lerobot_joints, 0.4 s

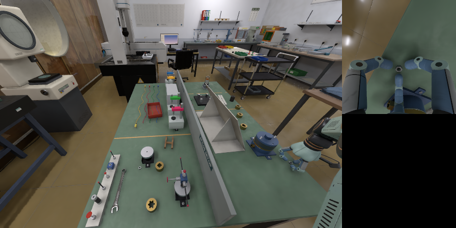R joints 49 33 83 10 57 -148, 358 -426 -1, 0 0 -100, -6 100 0, 29, tips 0 -23 132, 19 11 132, -20 11 132. Torso joints 158. Base. Camera 67 207 571, 79 -3 -62, -3 -100 0
{"j1.pos": 49.1, "j2.pos": 33.5, "j3.pos": 82.9, "j4.pos": 10.4, "j5.pos": 56.7, "j6.pos": -148.0, "grip.pos": 21, "thumb_x.pos": 0.0, "thumb_y.pos": -23.0, "thumb_z.pos": 132.5, "index_x.pos": 19.1, "index_y.pos": 11.0, "index_z.pos": 132.4, "middle_x.pos": -19.9, "middle_y.pos": 11.3, "middle_z.pos": 132.4, "t1.pos": 157.8, "forward.pos": 0.0, "left.pos": 0.0, "turn_left.pos": 0.0}

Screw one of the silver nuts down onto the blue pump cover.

{"j1.pos": 49.1, "j2.pos": 33.5, "j3.pos": 82.9, "j4.pos": 10.4, "j5.pos": 56.6, "j6.pos": -148.0, "grip.pos": 12, "thumb_x.pos": 0.0, "thumb_y.pos": -16.3, "thumb_z.pos": 132.3, "index_x.pos": 12.7, "index_y.pos": 7.7, "index_z.pos": 132.3, "middle_x.pos": -13.5, "middle_y.pos": 8.0, "middle_z.pos": 132.3, "t1.pos": 157.8, "forward.pos": 0.0, "left.pos": 0.1, "turn_left.pos": 0.0}
